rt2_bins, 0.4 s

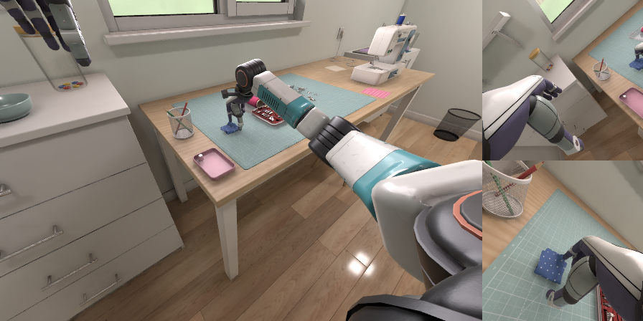R 681 -428 816, -9 2 -100, 98 -17 -9, 43, tips 15 5 122, 15 90 122, 6 36 87, -9 31 79, -18 32 70. L 523 -51 1134, 0 0 -100, -100 0 0, 93, tips 15 10 122, 21 -103 119, 4 -105 123, -13 -106 119, -28 -102 98. Camera 149 -52 1180, 60 -46 -65, -61 -79 0

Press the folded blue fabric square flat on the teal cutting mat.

0 132 126 122 128 128 129 138 128 128 128 128 128 128 128 128 128 128 128 128 128 128 128 129 129 128 128 128 129 0 128 128 128 128 128 128 128 128 128 128 128 128 128 128 128
